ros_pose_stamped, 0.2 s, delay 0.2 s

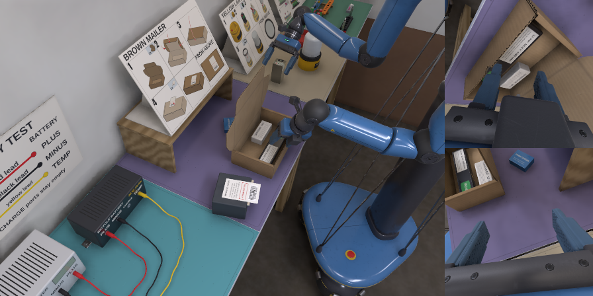R 412 -382 156, 50 52 -69, 71 -70 0, 94. L 467 2 128, 27 -35 -90, 95 -4 30, 51. Base. Camera 748 793 1012, -7 -66 -75, -100 10 1
right_pose: {position: {x: 0.4117, y: -0.3823, z: 0.1556}, orientation: {x: -0.848, y: -0.356, z: -0.361, w: 0.152}}
right_gripper: {position: 0.0940}
left_pose: {position: {x: 0.4673, y: 0.0016, z: 0.1277}, orientation: {x: 0.719, y: 0.657, z: -0.019, w: 0.223}}
left_gripper: {position: 0.0505}
base: {forward: 0.0000, left: 0.0000, turn_left: 0.000}

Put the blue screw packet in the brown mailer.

right_pose: {position: {x: 0.4018, y: -0.3335, z: 0.1508}, orientation: {x: -0.825, y: -0.398, z: -0.366, w: 0.166}}
left_pose: {position: {x: 0.4673, y: 0.0019, z: 0.1292}, orientation: {x: 0.906, y: 0.307, z: 0.093, w: 0.276}}
base: {forward: -0.0001, left: 0.0003, turn_left: 0.000}
